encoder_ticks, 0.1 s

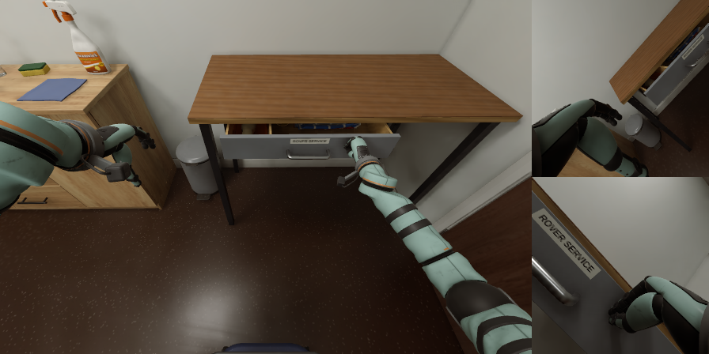R joints 41 33 -19 77 -23 -25 74, 735 -274 56, 74 0 -67, 67 1 74, 0, tips 11 34 104, 18 40 105, 4 40 104. L joints 52 62 -10 138 95 -128 102, 489 237 241, 18 0 -98, -98 0 -18, 72, tips 13 3 105, 18 -82 105, 3 -81 105. Torso joints 148. Base. Head 0 36. Camera 213 0 531, 64 0 -77, 0 -100 0
2517,2428,1831,2925,1786,1768,2893,0,11,34,104,18,40,105,4,40,104,2635,2758,1937,3615,3132,587,3212,72,13,3,105,18,-82,105,3,-81,105,148,0,0,2048,2049,2453

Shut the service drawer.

2546,2417,1830,2875,1766,1790,2899,0,12,38,103,18,41,105,4,42,104,2633,2757,1937,3615,3130,587,3211,73,13,3,105,18,-83,105,3,-82,105,148,0,0,2048,2048,2453
